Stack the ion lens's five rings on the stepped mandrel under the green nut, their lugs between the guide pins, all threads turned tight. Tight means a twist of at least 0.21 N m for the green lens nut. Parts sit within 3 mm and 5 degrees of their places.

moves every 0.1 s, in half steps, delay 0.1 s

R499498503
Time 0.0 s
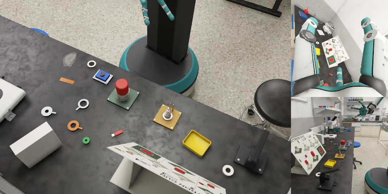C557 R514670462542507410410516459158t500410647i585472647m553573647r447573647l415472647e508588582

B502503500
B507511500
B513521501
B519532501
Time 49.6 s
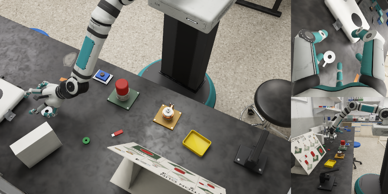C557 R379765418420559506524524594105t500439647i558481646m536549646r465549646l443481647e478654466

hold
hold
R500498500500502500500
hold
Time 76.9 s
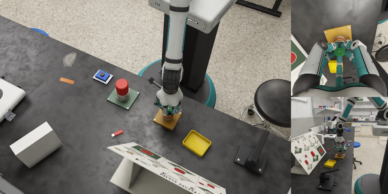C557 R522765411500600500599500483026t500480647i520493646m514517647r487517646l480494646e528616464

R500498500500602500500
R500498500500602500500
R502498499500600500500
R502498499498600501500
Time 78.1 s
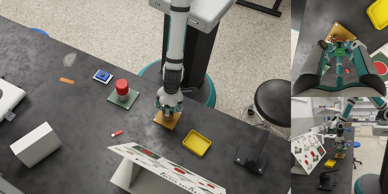C557 R522765411500600500420500440026t500480647i520493646m513517647r487517646l480494646e528616464

R498498501498602501500
R498498501498602501500
R498498501500602500500
R498498501500602500500
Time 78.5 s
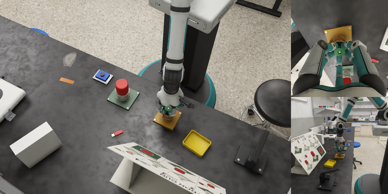C557 R522765410500600500401500513026t500480647i520493646m513517647r487517646l480493646e528616464

R498498501498602501500
R499498503498602501500
R499498503498602501500m490488493r510491494l514502493
R499498503500600500500
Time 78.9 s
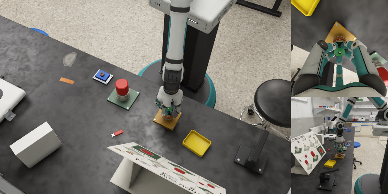C557 R522765410500600500439500579027t500480647i520493646m513517647r487517646l480493646e528616464

R499498503500582500500
R499498503500542500500
hold
hold
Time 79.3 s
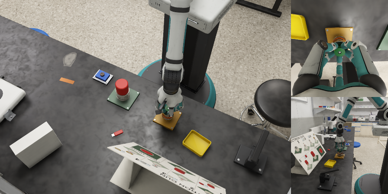C557 R522765410500600500491500600027t500480647i520493646m513517647r487518646l480494646e528616464

Rt500509496i490504495m492490494r508493495l511501494
R499498503498496501500t500503498i496502498m497496498r503497498l504501498
R499498503498492501500t500499500i501500500m500501500r500501500l499500500
R499498503500482500500
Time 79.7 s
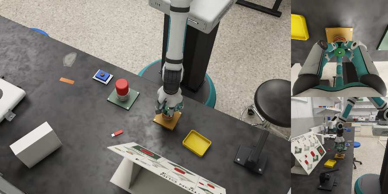C557 R522765410500600500489500599028t500479647i520493646m514518647r486518646l479493646e528616464

R501498502500450500500m501500500r500501500
R501498502500416500500t500499500i501499500m501500500l499500500
R499498503500400500500t500497500i502499500m502502500r499502500l498499500
R499498503500398500500t500494500i505498500m504505500r497505500l495498500
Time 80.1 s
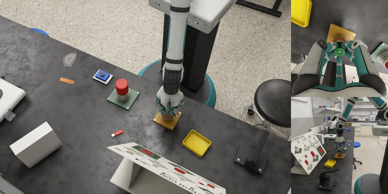C557 R522765410500600500446500584031t500478647i522493646m515519648r485519647l478493647e528616464

R499498503499400498500i504499500m502504499l495499500
R501498502499400498500m501502499r499502500l497499500
R501498502500398500500l499500500
R501498502500398500500r501499500
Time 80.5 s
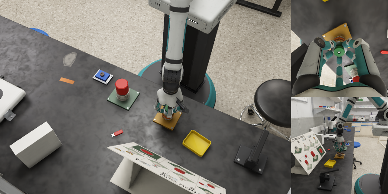C557 R522765410500600500403500522041t500472647i526492646m517523647r483523647l473491647e528616464

R499498503500400500500
R499498503500400500500
R499498504500398500500
R501498502500398500500
